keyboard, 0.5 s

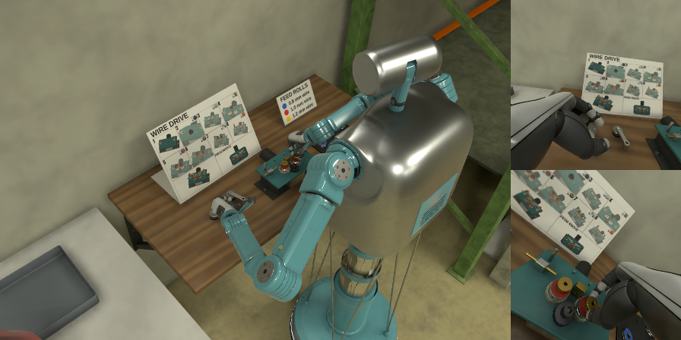R 153 1351 1334, 0 100 0, -57 0 82, 7, tips 8 31 124, 18 62 125, 6 43 65. L -77 1304 1057, 34 67 66, 89 0 -46, 22, tips 15 -29 125, 24 -66 126, 6 -65 126. Base. Camera 1461, 0 73 68, 100 0 0

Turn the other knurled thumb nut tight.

R> e17 x7 thumb 2 0 -1 middle 0 1 -1
